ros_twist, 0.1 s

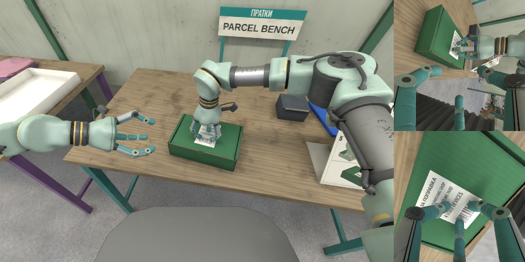R 528 -36 94, 0 -1 -100, -95 30 0, 35, tips 0 -26 147, 22 13 147, -22 13 147. L 434 146 198, 34 -83 -45, 49 -25 84, 70, tips 0 43 147, 37 -21 147, -37 -22 147. Base. Head 0 48. Camera 104 2 588, 67 0 -75, 0 -100 0

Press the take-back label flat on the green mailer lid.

right_twist: {linear: {x: -0.038, y: 0.014, z: -0.011}, angular: {x: 0.00, y: 0.00, z: 0.00}}
right_gripper: {position: 0.035}
right_thumb: {thumb_x: 0.000, thumb_y: 0.000, thumb_z: 0.000}
right_index: {index_x: 0.000, index_y: 0.000, index_z: 0.000}
right_middle: {middle_x: 0.000, middle_y: 0.000, middle_z: 0.000}
left_twist: {linear: {x: 0.000, y: 0.000, z: 0.000}, angular: {x: 0.00, y: 0.00, z: 0.00}}
left_gripper: {position: 0.070}
left_thumb: {thumb_x: 0.000, thumb_y: 0.000, thumb_z: 0.000}
left_index: {index_x: 0.000, index_y: 0.000, index_z: 0.000}
left_middle: {middle_x: 0.000, middle_y: 0.000, middle_z: 0.000}
cmd_vel: {linear: {x: 0.000, y: 0.000}, angular: {z: 0.00}}
head: {pan: 0.00, tilt: 0.00}
